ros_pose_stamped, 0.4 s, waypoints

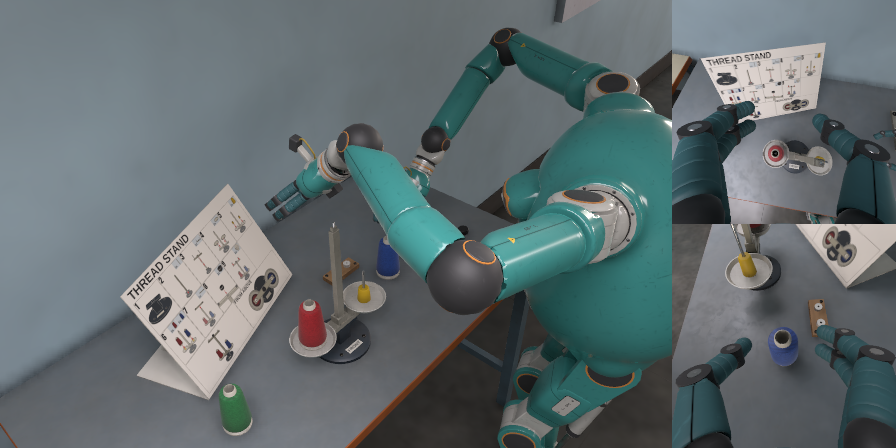R 467 -45 147, 23 67 -71, 95 -31 1, 71, tips 0 -45 146, 12 44 147, -12 43 146. L 542 301 434, 70 -14 -70, -19 -98 0, 64, tips 0 41 145, 12 -40 147, -12 -40 147. Base. Camera 31 1092 1088, 37 -70 -61, -90 -43 -5
right_pose: {position: {x: 0.4671, y: -0.0448, z: 0.1467}, orientation: {x: -0.747, y: -0.543, z: -0.312, w: 0.221}}
right_gripper: {position: 0.0715}
right_thumb: {thumb_x: 0.0000, thumb_y: -0.0451, thumb_z: 0.1457}
right_index: {index_x: 0.0115, index_y: 0.0436, index_z: 0.1465}
right_middle: {middle_x: -0.0115, middle_y: 0.0433, middle_z: 0.1464}
left_pose: {position: {x: 0.5416, y: 0.3011, z: 0.4340}, orientation: {x: 0.919, y: -0.087, z: 0.383, w: 0.038}}
left_gripper: {position: 0.0638}
left_thumb: {thumb_x: 0.0000, thumb_y: 0.0409, thumb_z: 0.1453}
left_index: {index_x: 0.0115, index_y: -0.0399, index_z: 0.1468}
left_middle: {middle_x: -0.0115, middle_y: -0.0400, middle_z: 0.1467}
base: {forward: 0.0000, left: 0.0000, turn_left: 0.000}

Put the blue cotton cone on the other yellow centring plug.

right_pose: {position: {x: 0.4683, y: -0.0277, z: 0.0935}, orientation: {x: -0.747, y: -0.543, z: -0.313, w: 0.221}}
right_gripper: {position: 0.0716}
right_thumb: {thumb_x: 0.0000, thumb_y: -0.0460, thumb_z: 0.1453}
right_index: {index_x: 0.0115, index_y: 0.0435, index_z: 0.1465}
left_pose: {position: {x: 0.5415, y: 0.3010, z: 0.4340}, orientation: {x: 0.919, y: -0.087, z: 0.383, w: 0.038}}
left_thumb: {thumb_x: 0.0000, thumb_y: 0.0411, thumb_z: 0.1453}
left_index: {index_x: 0.0115, index_y: -0.0402, index_z: 0.1468}
left_middle: {middle_x: -0.0115, middle_y: -0.0405, middle_z: 0.1468}
